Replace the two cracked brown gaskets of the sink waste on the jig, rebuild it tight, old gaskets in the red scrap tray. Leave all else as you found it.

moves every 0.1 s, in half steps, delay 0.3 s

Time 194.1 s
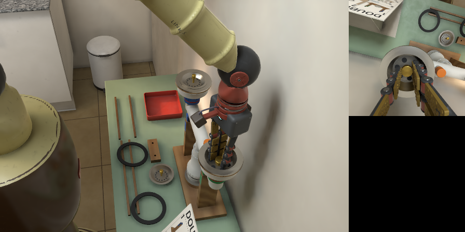C545 R534671384500600500443500582022e449539393

R496496500500386500500
R496496502500386502500
R496496500500384502500
R496496500500384500500
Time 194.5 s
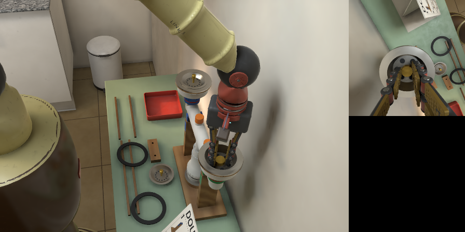C545 R534671384501600500401501515022e448539393

R496496500500392500500
R496496500500430500500
R496496500500472500500
hold
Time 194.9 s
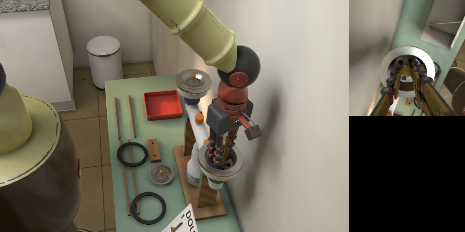C545 R534671384500600500421500438022e448539393

hold
R496496500500500500510
R496496500500500500509
hold
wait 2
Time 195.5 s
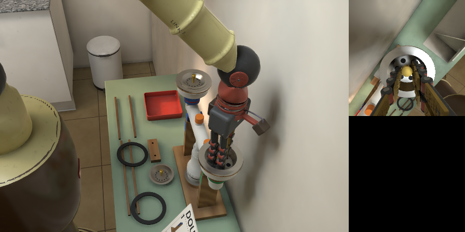C545 R534671384500600500437500423022e448539393

hold
hold
hold
R500498502500508500500
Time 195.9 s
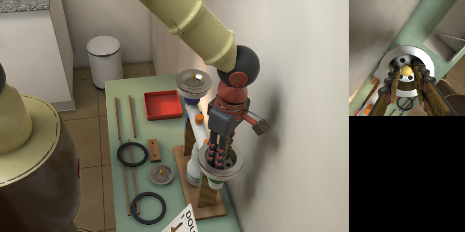C545 R533671384500600500437500423031e448539393

R498498502500546500500
R498496500500588500500
R496496500500610500500
R498496500500614500500
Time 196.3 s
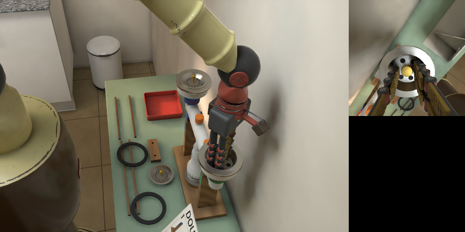C545 R533671384500600500433500426031e449539393

R498498500498616500500
R498496500498616500500
R498496502498614500500
R498496502500614500500
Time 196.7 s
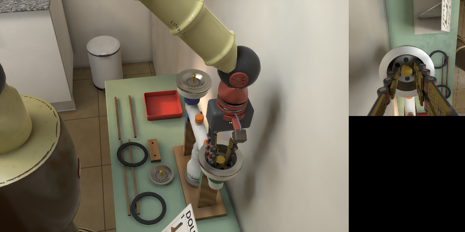C545 R533671384500600500401500483031e449539393

R496498500500616500500
R496498500500616500500
R498496500498614500500
R498496500498614500500
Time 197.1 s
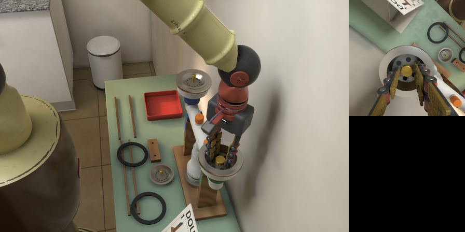C545 R534671384500600500427500568031e449539393

R498496500500616500500
R496498500500616500500
R498496500498614500500
R498496502498614500500
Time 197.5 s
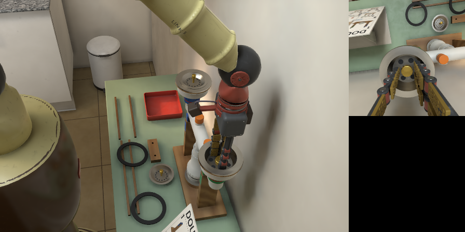C545 R534671384500600500490500599031e449539393

R498496502500614498500
R496496502500616498500
R496496500500616500500
R498496500500616500500
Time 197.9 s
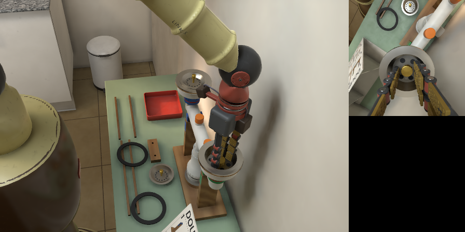C545 R534671384500600500573501568031e449539393

R498498500498614500500
R498498500498606500500
R496498502500570500500
hold
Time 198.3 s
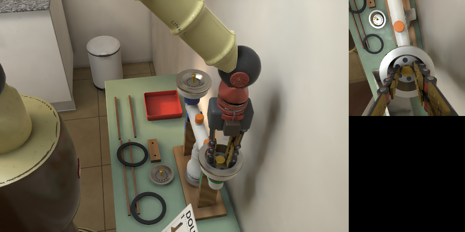C545 R533671384500600500600500503031e449539393

hold
R498496500500500500483
hold
hold
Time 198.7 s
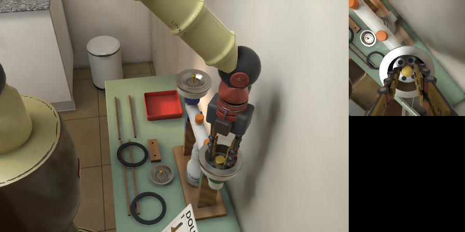C545 R533671384500600500589500454031e449539393

hold
hold
hold
hold
hold
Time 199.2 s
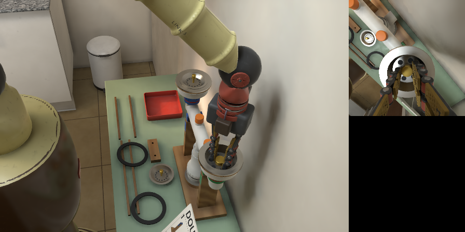C545 R533671384499600500589501454023e449539393

R498496500500492500500
R498496500500454500500
R498496500500412498500
R498496500500390498500
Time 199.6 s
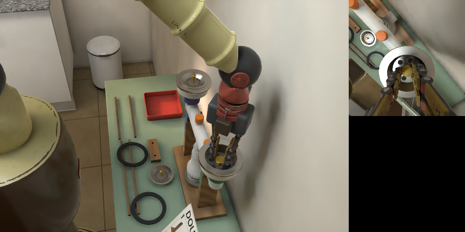C545 R533671384499600500589501454022e449539393

R498496500500386500500
R498496500500386500500
R498496500502386500500
R498496500502384500500
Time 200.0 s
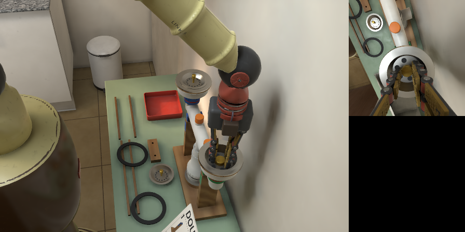C545 R533671384500600500600500503022e449539393

R498496500502384500500
R498496502500384500500
R496496502500386500500
R496496500502386500500
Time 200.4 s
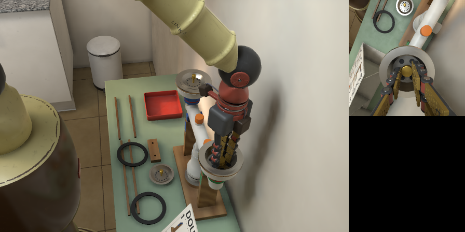C545 R533671384500600500566500575022e449539393

R496496500502384500500
R496496500502384500500
R496496502502384500500
R496496502502386500500
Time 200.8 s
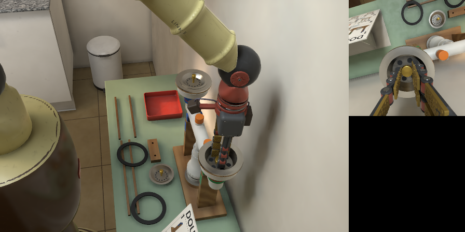C545 R534671384500600499501501600022e449539393

R496496502502386500500
R496496500502386500500
R496496500500384502500
R496496500500384502500
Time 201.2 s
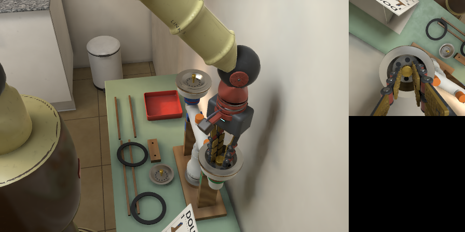C545 R534671384500600500421501561022e448539393

R496498502500384500500
R496498500502386500500
R496498500500392500500
R496498500500430500500
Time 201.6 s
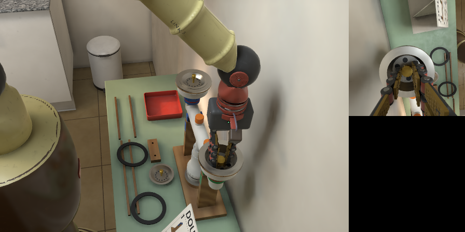C545 R534671384500600500401500484022e448539393

R496498500500472500500
hold
hold
R496498500500500500510
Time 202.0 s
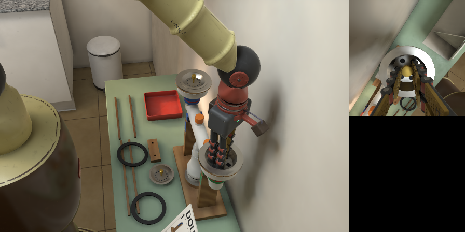C545 R534671384500600500435500424022e448539393

R496498500500500500509
hold
hold
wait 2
R500496502500508500500
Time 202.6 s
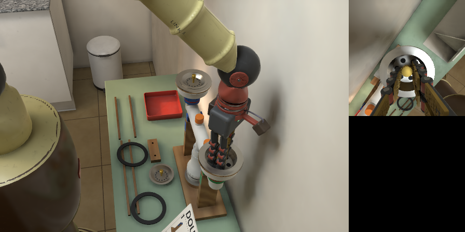C545 R533671384500600500437500423023e448539393

R500496502500546500500
R498496500500588500500
R496496500498610500500
R496496500498614500500
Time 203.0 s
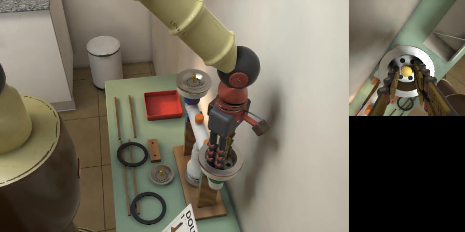C545 R533671384500600500436500423031e449539393

R498496502498614500500
R498498500500616500500
R498498500500616500500
R498496500500616500500
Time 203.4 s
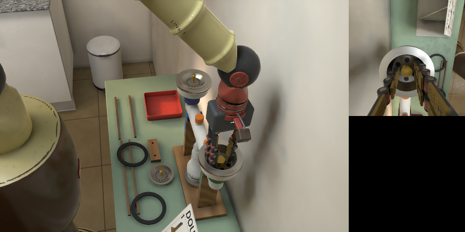C545 R533671384500600500401500483031e449539393

R498496502498614500500
R498496502498614500500
R496496500498614500500
R498496500500616500500
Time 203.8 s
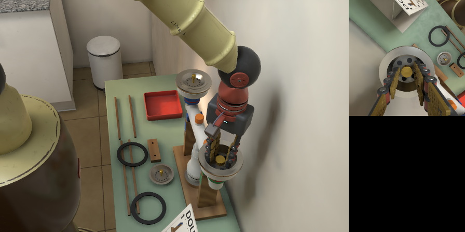C545 R533671384500600500421500561031e449539393

R498496500500616500500
R498498500500616500500
R496498500498614500500
R496496500498614500500
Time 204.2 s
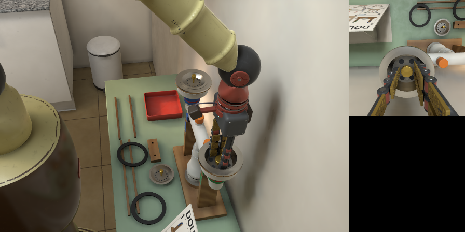C545 R533671384500600500490500599031e449539393

R498496502498614498500
R498496502500616498500
R496498502500616500500
R498496500500614500500
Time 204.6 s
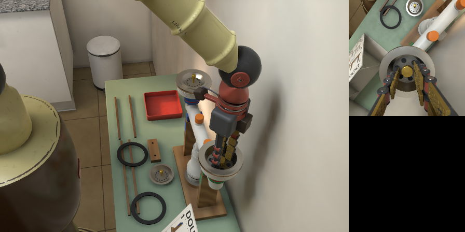C545 R533671384499600500566501575031e449539393

R498496500498614500500
R498496500498608500500
R496496502500570500500
R496496500500528500500
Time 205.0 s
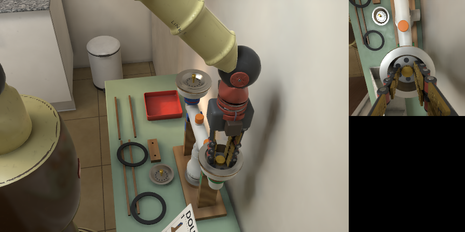C545 R533671384500600500600500504031e449539393

hold
R498498500500500500483
hold
hold
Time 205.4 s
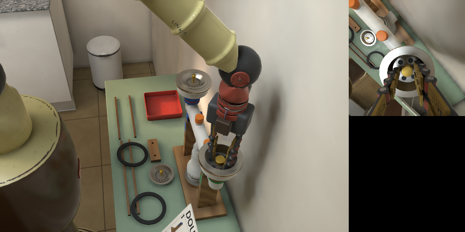C545 R533671384499600500589501454031e449539393

hold
hold
hold
hold
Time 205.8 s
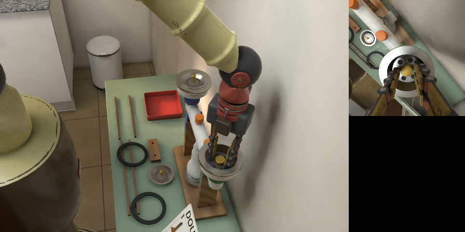C545 R533671384499600500589501454031e449539393

hold
hold
hold
R498496502500492498500
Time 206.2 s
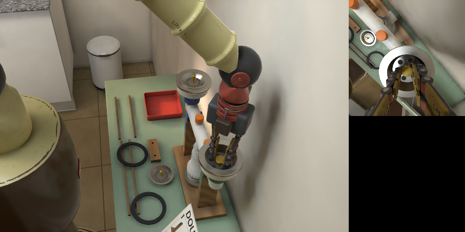C545 R533671384499600500589501454023e449539393

R498496502500454498500
R498496502500412498500
R498496502500390500500
R498496502502386500500
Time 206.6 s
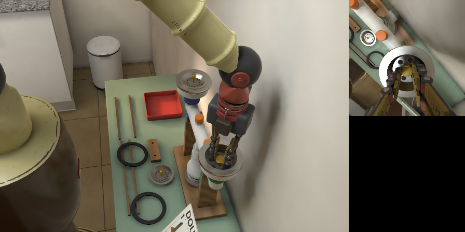C545 R533671384499600500589501454022e449539393

R498496502502386500500
R498496502502384500500
R496496502502384500500
R496496502502384500500
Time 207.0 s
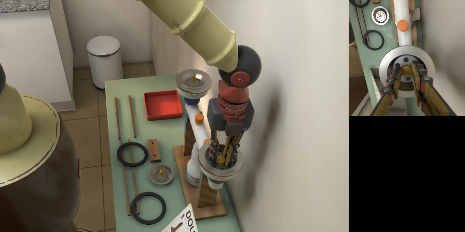C545 R533671384500600500597500523022e449539393

R496496502502386500500
R496496502502386500500
R496496502502386500500
R496496502502384500500
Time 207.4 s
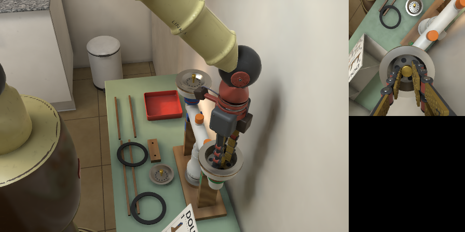C545 R534671384500600500558501581022e449539393

R496496502502384500500
R496496500502384500500
R496496500502386502500
R496496500502386502500
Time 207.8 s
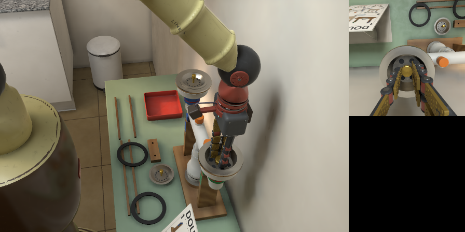C545 R534671384500600499481501598022e449539393

R496496500500384502500
R496498500500384500500
R496498500500384500500
R496498500500386502500
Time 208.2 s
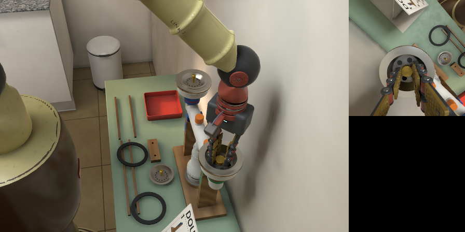C545 R534671384500600500410500544022e448539393

R496498500500386502500
R496498500502392500500
R496498500500430500500
R498498500500472500500
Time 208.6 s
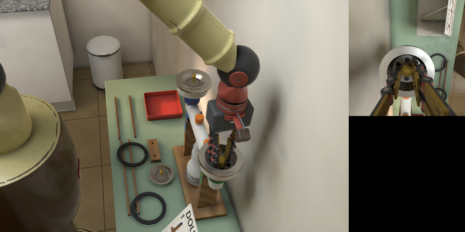C545 R534671384500600500406500465022e448539393

hold
hold
R498498500500500500510
R498498500500500500509
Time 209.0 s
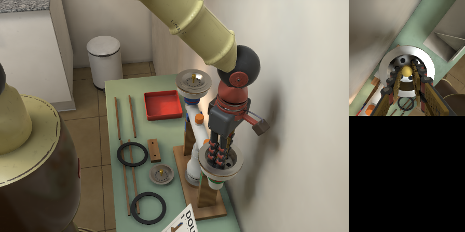C545 R533671384500600500436500423022e448539393

hold
hold
hold
hold
R496496500500508500500
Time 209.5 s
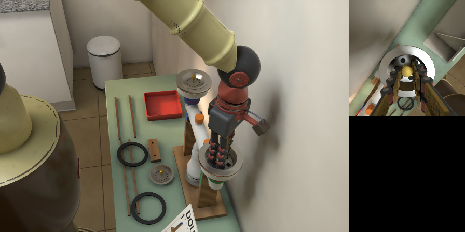C545 R533671384500600500436500423024e449539393

R496496500500544500500
R498496500498586500500
R498496502498610500500
R498496502500616500500
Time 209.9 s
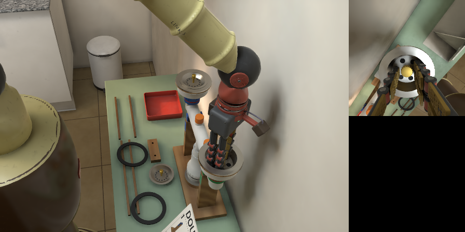C545 R533671384500600500432500426031e449539393

R498496500500616500500
R498496500498614500500
R496496500498614500500
R496496502500616500500
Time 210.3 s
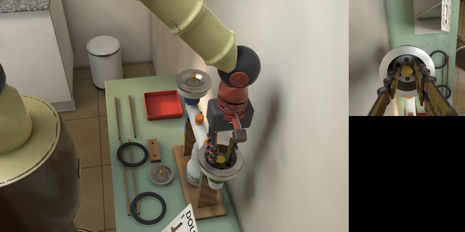C545 R533671384500600500400500494031e449539393

R498496500500616500500
R498498500498614500500
R498498500498614500500
R496498502500616500500
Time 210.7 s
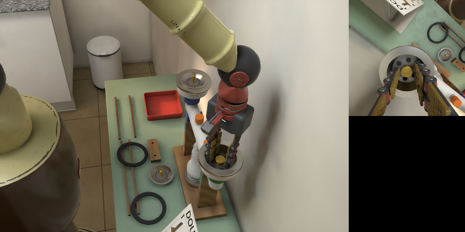C545 R533671384500600500427500569031e449539393

R498496500500616500500
R498496500500614500500
R498496500498614500500
R496496502498616500500
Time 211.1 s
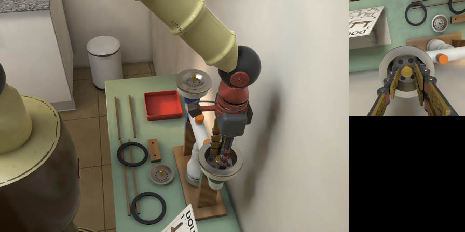C545 R533671384500600500500500600031e449539393

R496496502498616500500
R496496500500614498500
R498498500500614498500
R498498500500614500500
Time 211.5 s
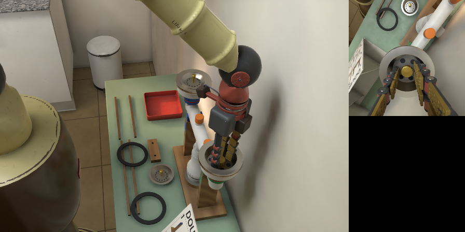C545 R533671384499600500573501568031e449539393

R498498502500616500500
R498496500498608500500
R498496500498570500500
R498496502500528500500
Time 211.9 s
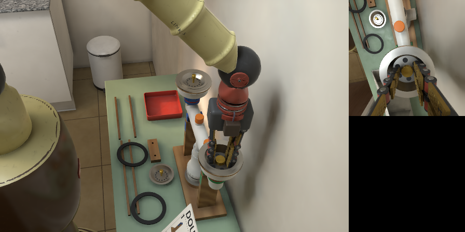C545 R533671384500600500600500494031e449539393

hold
R496496500500500500483
hold
hold
